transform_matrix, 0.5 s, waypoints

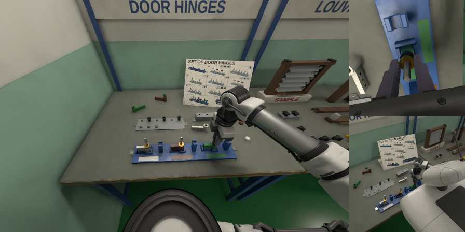R 543 -204 84, 1 -1 -100, -100 0 -1, 23. Base. Camera 252 -4 519, 72 -3 -69, -4 -100 0
matrix: 0.000 -1.000 0.010 0.543 -1.000 0.000 -0.006 -0.204 0.006 -0.010 -1.000 0.084; gripper: 0.023
base: 0.000 0.000 0.000

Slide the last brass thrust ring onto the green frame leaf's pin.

matrix: 0.001 -1.000 0.011 0.544 -1.000 -0.001 -0.006 -0.204 0.006 -0.011 -1.000 0.068; gripper: 0.035
